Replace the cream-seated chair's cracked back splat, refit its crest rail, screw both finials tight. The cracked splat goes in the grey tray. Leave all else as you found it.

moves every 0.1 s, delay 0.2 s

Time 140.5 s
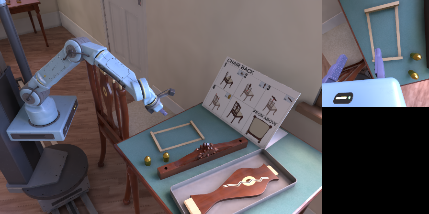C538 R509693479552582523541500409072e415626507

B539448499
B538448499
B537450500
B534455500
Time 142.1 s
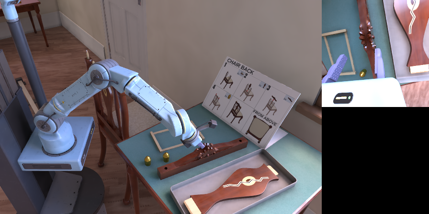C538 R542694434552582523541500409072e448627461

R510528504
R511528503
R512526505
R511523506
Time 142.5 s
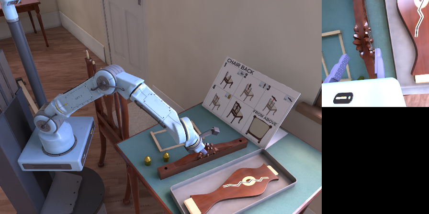C538 R547706435552582524542500409066e454634460

R511520507
R510517506
R508515506
R505508504
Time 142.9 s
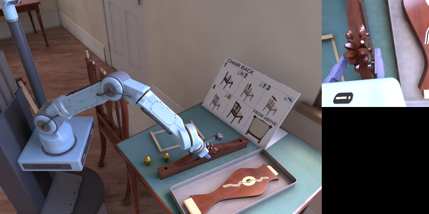C538 R551715438552582524542500409066e459641461

hold
hold
hold
hold
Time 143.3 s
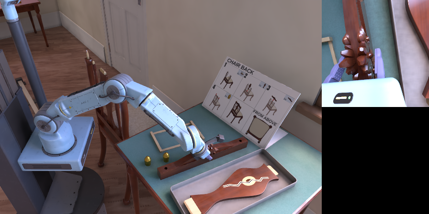C538 R553717439552582524542500409066e460642461

hold
R499500500
hold
hold
R500500501
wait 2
R500501502499499499460
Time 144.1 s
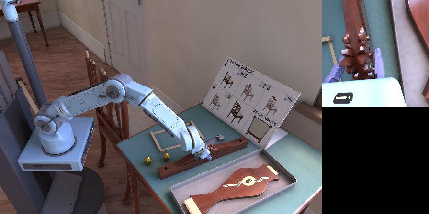C538 R552717439552582524542500409066e459642461

R500502504499499499460
R500502503500499500460
R500501501500500500460
R500501500500500500490
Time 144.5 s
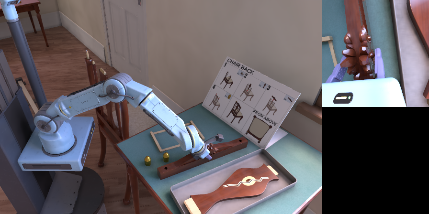C538 R553718440553582524543499410050e459642461

R500501500500500500490
R500501500500500500490
hold
hold
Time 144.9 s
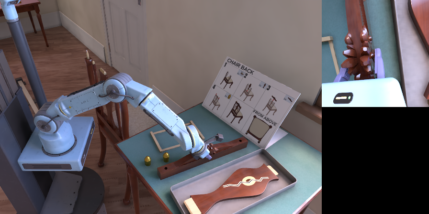C538 R552718440553582524543499410047e459642461

hold
R500496500
R500491500
R500483501
R500478501
R499475500
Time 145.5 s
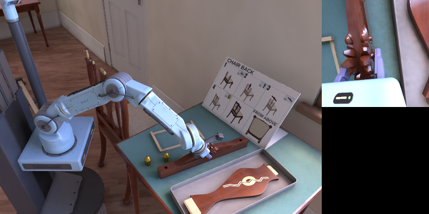C538 R553715441552582524543499410047e459640462

R499474499
R500478499
R500485500
R500491500
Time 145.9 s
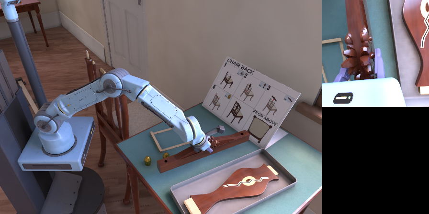C538 R552705441552582524543499410047e456637463

hold
hold
hold
hold
R500495500e500496500
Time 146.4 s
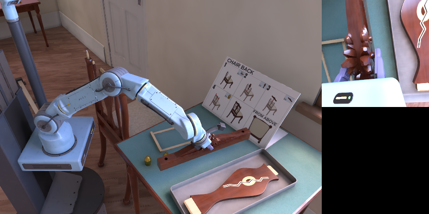C538 R552703441552582524543499410047e456636463

R500488500e500489500
R499481500e499482500
R499476500e499479500
R499472500e498477500
R500475500e499479500
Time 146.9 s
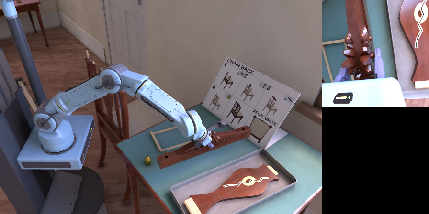C538 R552697440552582524543499410047e456629464

R500479500e500480499
R500479500e500479500
R499476500e499477500
R499478500e499478499
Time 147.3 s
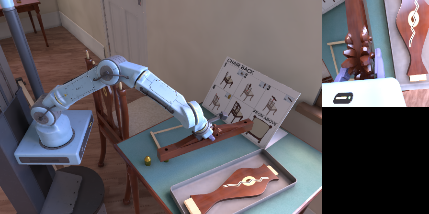C538 R553687441552582524543499410047e456620464

R499480500e500480499
R500479500e500480500
R500478500e500479500
R499481500e500479499
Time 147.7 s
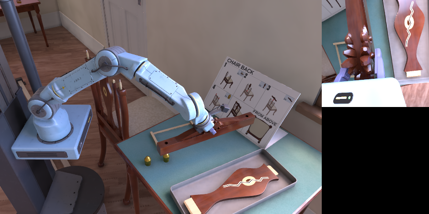C538 R552678440552582524543499410047e456611464

R499487500e501483499
hold
hold
hold
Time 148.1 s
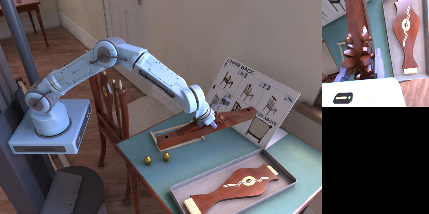C538 R552671440553582524543499410047e456604463

hold
hold
R493494507501497501500
R485490516502494501500
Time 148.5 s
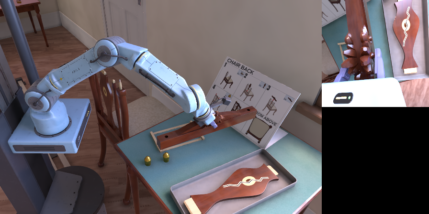C538 R552672440552582524543499410047e456605464

R476485525503490502500
R470483531504486502500
R467480536504483502500
R465480537504483502500
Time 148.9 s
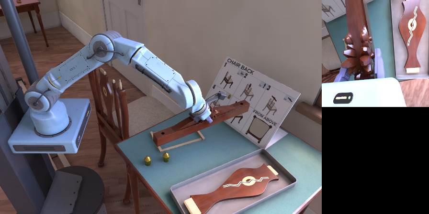C538 R545668449547582532553502415047e450596465

R464482537503482502500
R462484536502482501500
R461487535502483502500
R459489535501483503500
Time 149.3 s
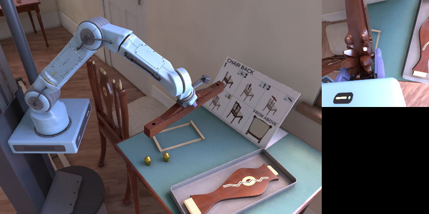C538 R530660464535581546574506433047e440586468

R459490534500483503500
R458489535501482502500
R458489536501482502500
R459490535501483502500
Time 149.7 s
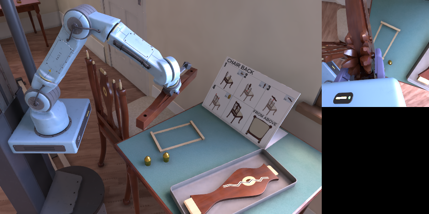C538 R512656479520582554589508454047e429577472

R458490536501482502500
R458489535502482502500
R459490535502483502500
R459490535501483502500
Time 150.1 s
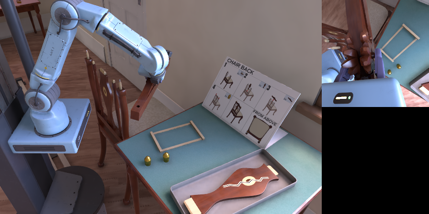C538 R494652495503582558597510480047e419571476

R459490535501483501500
R459491534501483501500
R460492534501484501500
R460492535501484500500
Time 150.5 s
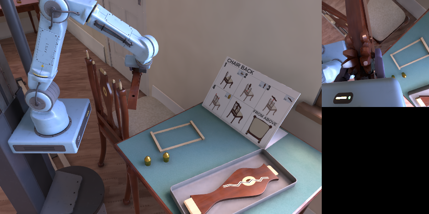C538 R476648510488581558599511505047e409567479

R460493536501485499500
R462496536501486498500
R464498536501486497500
R464498537500487496500
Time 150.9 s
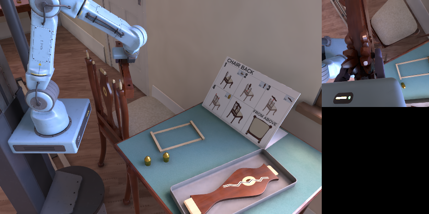C538 R459645526476581554595509528047e400564483

R463497537501487497500
R464497536502487497500
R468499532502488497500
R472501527502490498500
